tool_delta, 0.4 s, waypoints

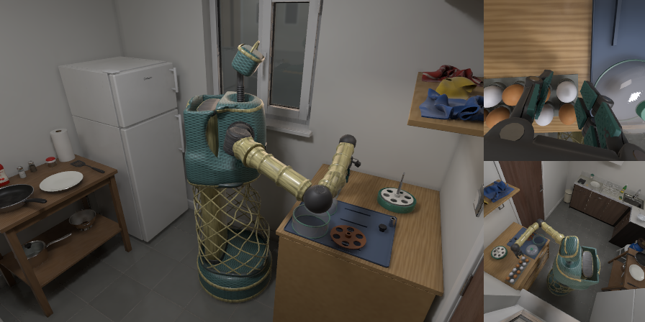R 552 851 1382, 1 100 0, -77 1 -64, 47. Base. Camera 956, 0 47 88, 100 0 0

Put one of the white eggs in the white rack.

R496516503499500509500 B500500500
